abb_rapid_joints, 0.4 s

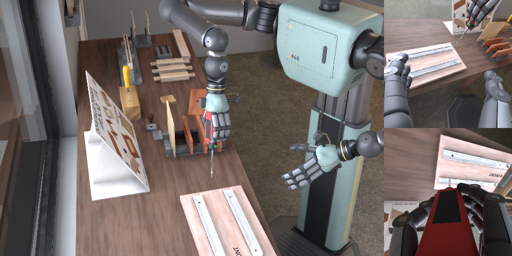R joints 101 38 -95 124 -76 -4 98, 482 -93 244, 22 17 -96, 18 96 21, 36, tips 0 -25 144, 23 24 147, 0 29 146, -23 27 147. L joints -17 47 23 138 -67 2 157, 419 186 250, 46 -75 -48, -81 -57 12, 126, tips 0 76 145, 23 -74 147, 0 -74 147, -23 -74 147. Torso joints 788. Base. Camera 1460 939 1204, -55 -63 -55, -75 66 -2
T_ROB_R: MoveAbsJ [101.0,37.8,-95.0,123.5,-75.7,-4.2,97.8], vmax, fine, tool0;
T_ROB_R: g_MoveTo 36.3;
T_ROB_R: Set_thumb [0.0,-24.6,144.3];
T_ROB_R: Set_index [23.0,23.9,146.7];
T_ROB_R: Set_middle [0.0,29.4,145.9];
T_ROB_R: Set_ring [-23.0,27.5,146.6];
T_ROB_L: MoveAbsJ [-16.8,46.7,23.3,138.2,-66.5,2.5,156.5], vmax, fine, tool0;
T_ROB_L: g_MoveTo 126.1;
T_ROB_L: Set_thumb [0.0,75.7,144.9];
T_ROB_L: Set_index [23.0,-74.1,146.5];
T_ROB_L: Set_middle [0.0,-74.1,146.5];
T_ROB_L: Set_ring [-23.0,-74.1,146.5];
Set_torso [787.8];
Set_base [0.0,0.0,0.0];

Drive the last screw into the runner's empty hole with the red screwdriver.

T_ROB_R: MoveAbsJ [108.4,14.5,-108.2,105.3,-72.0,13.0,100.3], vmax, fine, tool0;
T_ROB_R: g_MoveTo 21.1;
T_ROB_R: Set_thumb [0.0,6.4,130.2];
T_ROB_R: Set_index [23.0,4.1,140.0];
T_ROB_R: Set_middle [0.0,18.6,143.2];
T_ROB_R: Set_ring [-23.0,8.5,141.4];
T_ROB_L: MoveAbsJ [-16.6,46.9,23.5,138.5,-66.7,2.7,157.2], vmax, fine, tool0;
Set_torso [784.8];
